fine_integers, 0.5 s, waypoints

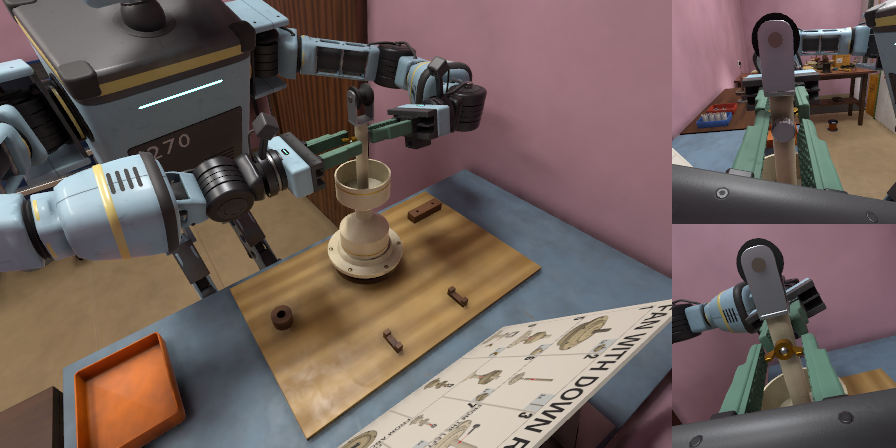R 492 115 306, 23 97 1, 97 -23 -3, 32. L 502 162 307, -25 -97 5, -93 23 -29, 26. Base. Camera 854 -230 575, -58 48 -66, 69 72 -7
49179,11474,30602,-13781,-10581,-13707,3244,50227,16158,30716,8164,-14512,12592,2564,0,0,0

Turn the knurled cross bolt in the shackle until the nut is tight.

49200,11465,30657,-10748,-15897,-17993,21,50273,16145,30689,13787,-7049,4329,2564,-3,-11,-1
